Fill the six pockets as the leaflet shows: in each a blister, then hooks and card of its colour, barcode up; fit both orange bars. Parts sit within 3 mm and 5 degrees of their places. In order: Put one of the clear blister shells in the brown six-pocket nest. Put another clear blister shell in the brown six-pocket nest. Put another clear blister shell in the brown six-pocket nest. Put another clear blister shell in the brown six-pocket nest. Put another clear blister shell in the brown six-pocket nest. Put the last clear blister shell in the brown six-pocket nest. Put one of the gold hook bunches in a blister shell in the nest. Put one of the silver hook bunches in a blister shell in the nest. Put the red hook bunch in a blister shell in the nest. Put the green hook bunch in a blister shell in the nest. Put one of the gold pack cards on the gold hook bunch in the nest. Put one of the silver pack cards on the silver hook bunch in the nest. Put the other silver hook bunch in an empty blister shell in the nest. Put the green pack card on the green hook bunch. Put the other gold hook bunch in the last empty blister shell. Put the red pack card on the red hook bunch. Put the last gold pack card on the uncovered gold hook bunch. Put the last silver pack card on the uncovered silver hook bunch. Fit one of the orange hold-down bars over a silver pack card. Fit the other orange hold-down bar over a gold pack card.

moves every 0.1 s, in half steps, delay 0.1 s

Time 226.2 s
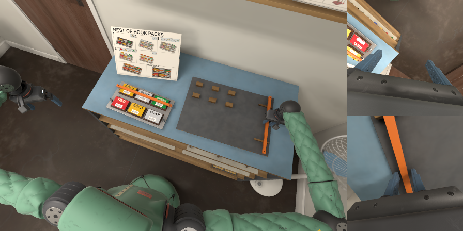C568 R647744337500600500405500530031e652684210 L357678334500600500401500483110e266680268

R499496498501500502481
hold
R499496498500500500500
hold
hold
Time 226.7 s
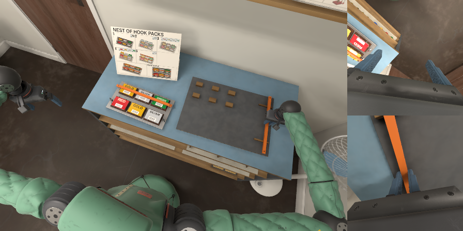C568 R647743337500600500405500530016e652684210 L357678334500600500401500483110e266680268

hold
R499482498
R496466497
R484440499
R465422502500496500500
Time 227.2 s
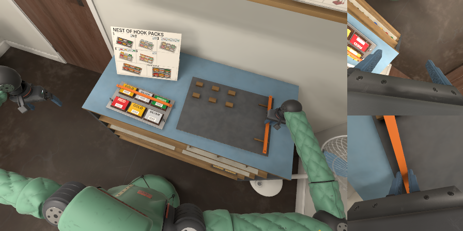C568 R647741337500600500405500530016e652684210 L357678334500600500401500483110e266680268

R437428508500490500500
R411448509500484500500e498478532
R394470511500478500500e498474539
R392484512500476500500
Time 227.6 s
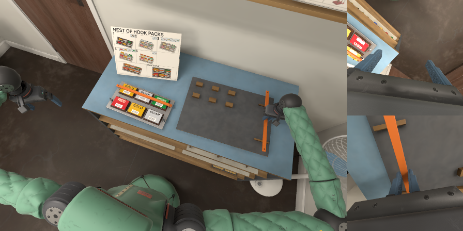C568 R632727338500600500402500522016e651680214 L357678334500600500401500483110e266680268

R389494511500476500500
R389496511500476500500
R389498511498474501500e494474555
R392496512499476503500
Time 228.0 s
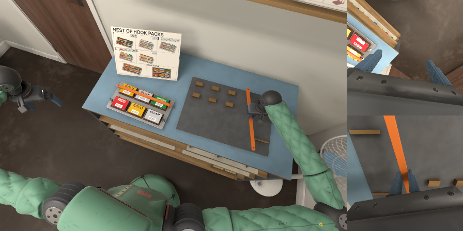C568 R609726341501600500400501504016e651676223 L357678334500600500401500483110e266680268

R390496513501476502500
R389496511500476500500
R393498510500476500500e486472570
R391496511501476502500e482470574
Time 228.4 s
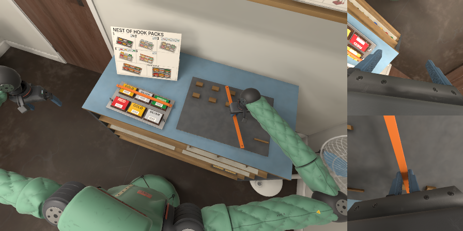C568 R588726343501600500401501488016e649673233 L357678334500600500401500483110e266680268

R389496511501476502500e479470578
R391498511500476500500e474474585
R392496512500474500500e469474590
R392496512501476502500e467474589
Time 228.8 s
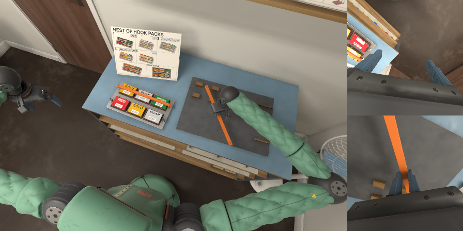C568 R565726345501600500404501470016e644666248 L357678334500600500401500483110e266680268

R391498510501476502500e464474588
R393498510501476502500e457478592
R394498511500476500500e453480593
R394496511500476500500e447480594
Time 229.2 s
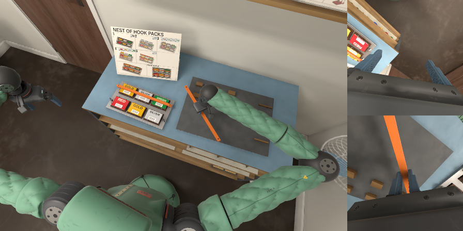C568 R538726348501600500413501452016e634659271 L357679334500600500401500483110e266680268

R391496511501476502500e441480595
R394496511501476502500e437482593
R394498511501476502500e431488593
R391498511500474500500e426490593
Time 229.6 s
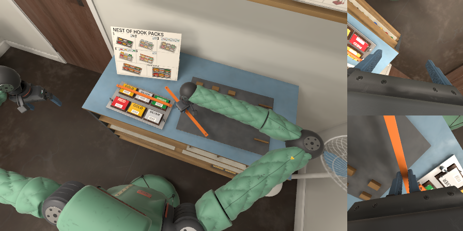C568 R518726351501600500421501439016e625655285 L357678334500600500401500483110e266680268

R395498510500476500500e425492587
R394496511501476502500e421490583
R391496511501476502500e416490581
R393496510501476502500e412496578
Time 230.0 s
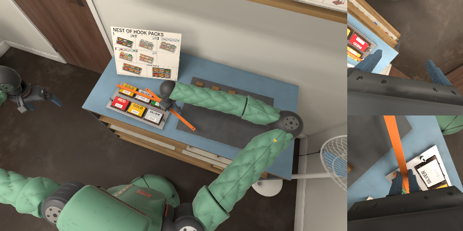C568 R491726354501600500436500423016e604651307 L357679334500600500401500483110e266680268

R395498510500476500500e408500576
R396498512500476500500e408504571
R391500511501476502500e405508569
R395506510501476502500e404508562
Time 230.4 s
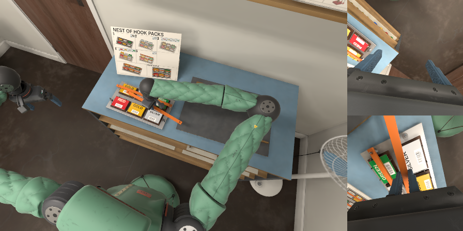C568 R471726356501600500448500414016e589651318 L357679334500600500401500483110e267680268

R403516509501482502500
R414524508501488502500
R445526506
R472524503
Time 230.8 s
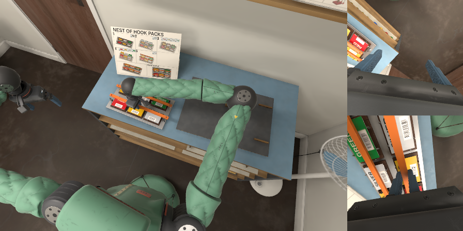C568 R448730358500600500461500408016e568654331 L357679334500600500401500483110e267680268

R495514498
hold
hold
hold
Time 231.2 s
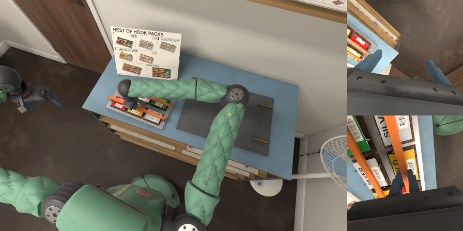C568 R446733359500600500461500408016e567655332 L357678334500600500401500483110e267680268

hold
hold
R503496496
R504496496
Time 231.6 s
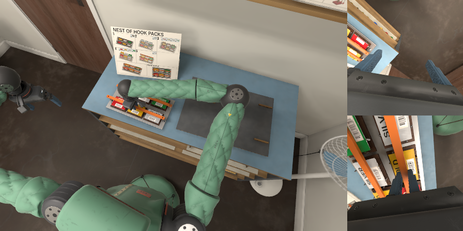C568 R446733359500600500461500408016e567655332 L357679334500600500401500483110e267680268

hold
R504498498
hold
hold
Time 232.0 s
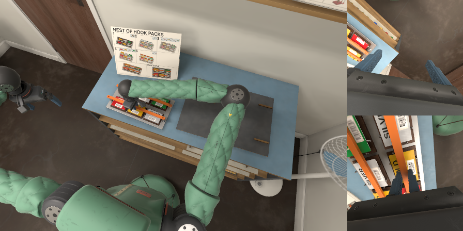C568 R446733358500600500461500408016e568655332 L357678334500600500401500483110e267680268

R501498497
R501500497500498500500
R501504497
R501506497
R501508497
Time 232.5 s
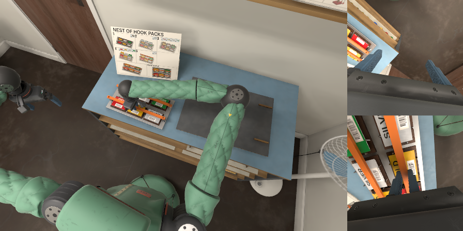C568 R446735358500600500462500407016e568656332 L357679334500600500401500483110e267680268

R501508497e488506506
R501508497
R501510497
R502510499
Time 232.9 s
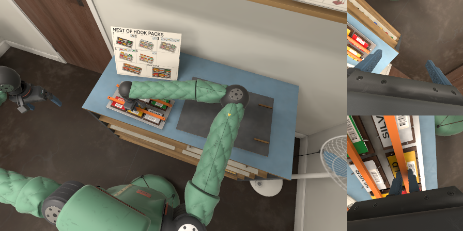C568 R446737358500600500462500408016e567656332 L357678334500600500401500483110e267680268

R502508499
R501508497
R501506497
R501502497500500500510
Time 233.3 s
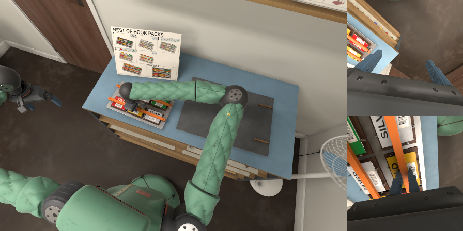C568 R446740358500600500462500407016e567658333 L357679334500600500401500483110e267680268

R502498499500500500508
R501498497
hold
hold
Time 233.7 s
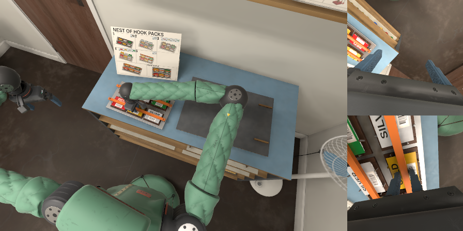C568 R446740358500600500462500407024e567658333 L357679334500600500401500483110e267680268

hold
R502482499
R502462499
R504432496e498468492
R510410493502500499540e503454485
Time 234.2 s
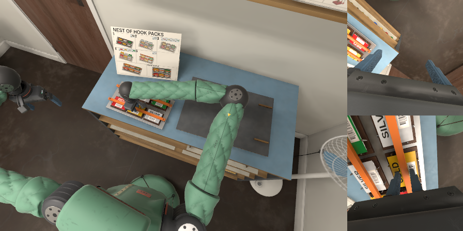C568 R446735358500600500462500407024e568654331 L357679334500600500401500483110e267680268

R520396487502500499540e516454478
R530392480500500500540e524454472
R542394472500500500540e536456466
R549400468500500500540e542464463
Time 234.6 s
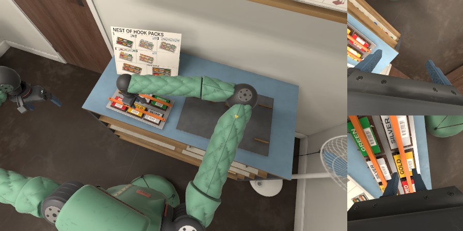C568 R450716356500600501462501407045e572646326 L357678334500600500401500483110e267680268

R556406465498500501540e546466459
R563412461500500500540e551470454
R565422460500500500521e548474453
R561430460
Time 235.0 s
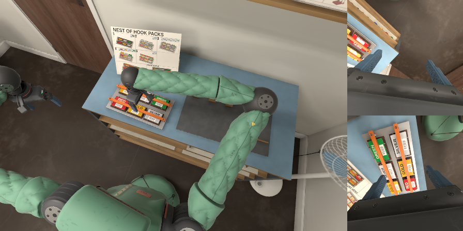C568 R462696349500600501462501407108e584637316 L357678334500600500401500483110e267680268

R547446469
R530466480
R515482490
hold
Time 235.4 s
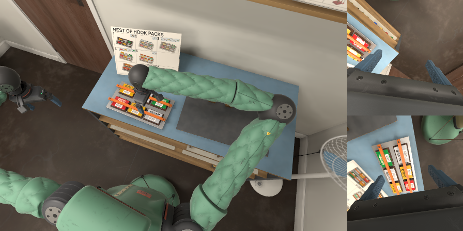C568 R472685343500600501462501407110e593633308 L357678334500600500401500483110e266680268

hold
hold
hold
hold
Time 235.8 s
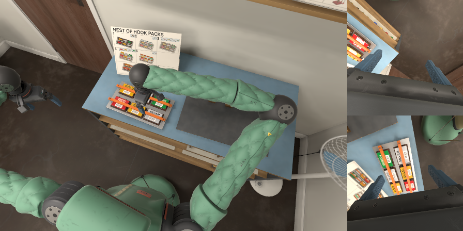C568 R472684343500600500462500407110e593633307 L357679334500600500401500483110e267680268

hold
hold
hold
hold
